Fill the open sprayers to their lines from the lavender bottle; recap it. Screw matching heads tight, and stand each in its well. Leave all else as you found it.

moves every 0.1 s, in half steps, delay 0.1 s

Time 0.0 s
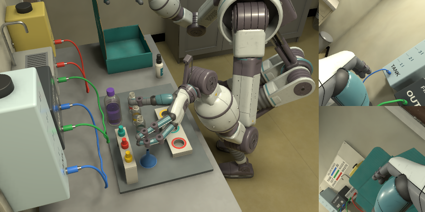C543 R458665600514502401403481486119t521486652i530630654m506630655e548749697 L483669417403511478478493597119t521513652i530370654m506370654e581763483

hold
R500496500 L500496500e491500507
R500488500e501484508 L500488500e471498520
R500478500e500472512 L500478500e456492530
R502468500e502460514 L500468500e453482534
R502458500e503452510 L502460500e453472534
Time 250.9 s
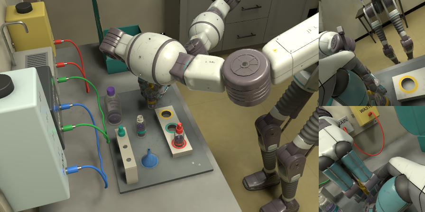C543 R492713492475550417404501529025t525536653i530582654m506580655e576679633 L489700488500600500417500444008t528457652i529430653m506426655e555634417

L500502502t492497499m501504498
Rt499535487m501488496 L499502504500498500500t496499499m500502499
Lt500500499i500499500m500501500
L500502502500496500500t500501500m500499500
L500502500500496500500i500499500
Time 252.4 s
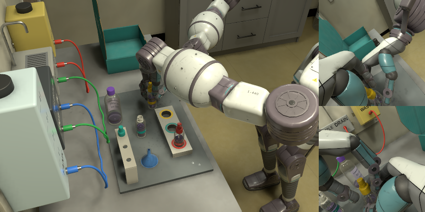C543 R492712492476550417404502528025t523536653i529582654m506580655e575678634 L489700489501600499538499407027t522466653i530418655m506421654e576639389

L500504500502452502500m499497501
hold
L496500499
L500504502500500500500m501500500
L500502500i500501500
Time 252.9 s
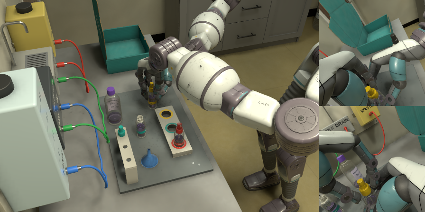C543 R492712492475550417404501529025t521535653i530581654m506581655e576679633 L489701489500600500562500422027t522466653i530418655m505418655e583649388

Lt500496500i500505500m501504500
Lt500495500i500506500m500505500
L500502500498502500500i500506500m500505500
Lt499495500i500506500m500505500
L498500500500502500500t499501500i500501499m500505500
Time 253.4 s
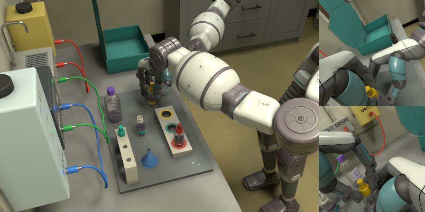C543 R492712492475550417404501529025t521535653i530581654m506581655e576679633 L489701489500600500562500421019t522462654i530423655m506423654e583649388

Lm500505500
L500502500t500496499i500505499m500500499
Rt502536486i500478492 L500502500500502500500t501492498i500507499m500499499
Lt501489497i500509498m500500499
L500500500500502500500t501488497i500509497
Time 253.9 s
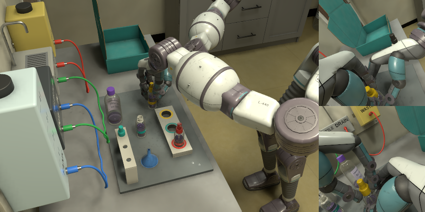C543 R492712492475550417404501529025t522535653i530581654m507581655e576679633 L489701489500600500561500421016t521462653i530425655m506426654e583649388

L500500500500520500500e488482500
L500502500500550500500m500501500
L498502500500572500500
L498502500500584498500
L498500500498592498500
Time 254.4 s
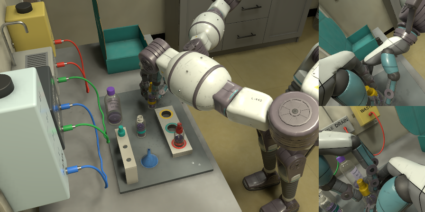C543 R492712492475550417404501529025t522535653i531581654m507581655e576679633 L489701489499600500530500405014t524460653i530424655m506428653e579645390

L500500500498598500500t497491497i499510497
L500500502498606500500
L498500500498614498500t494492498m500502499e420468596
L498500502498618498500e414448601
L496500501498606498500
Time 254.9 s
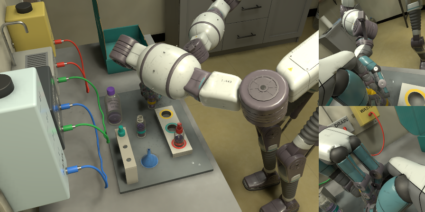C543 R492713492475550417405501530025t522535653i531581654m507581655e576679633 L490701488499600501444500417011t527458653i529427654m505426654e564641406

L498500502498566498500t490494498i500506499
L500500502m501505498
hold
hold
Rt501533488 L498500502498494500500
